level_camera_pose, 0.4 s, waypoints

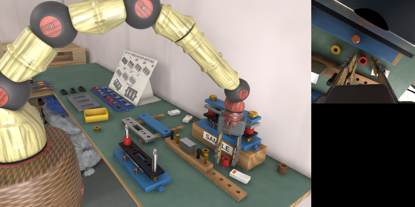R 281 537 755, 0 100 0, 89 0 -45, 47. Base. Camera 570, 1 38 92, 100 -2 0
R570634439500600500589500455047 B500500500

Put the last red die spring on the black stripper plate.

R570634439500600500589500455018
